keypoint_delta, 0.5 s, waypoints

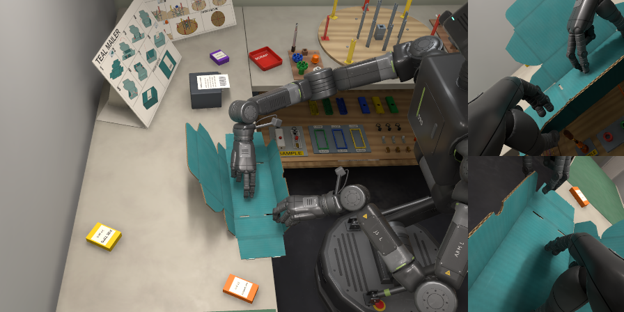R 68 1147 909, -1 100 -2, 5 -2 -100, 96, tips 15 -10 123, 24 104 125, 6 106 125, -10 40 66, -21 39 60. L 175 1121 747, -35 94 3, 93 35 -6, 28, tips 15 -25 124, 24 -68 125, 6 -68 125, -10 -40 66, -21 -39 59. Base. Camera 1922, 2 75 66, 100 -2 0

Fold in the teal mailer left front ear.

R500513498503495498502504519t499504501i500500500m500496502r500500500l500500500 L414478537549503497553525497t500499500i500501500m500501500r500500500l500500500 B500500500
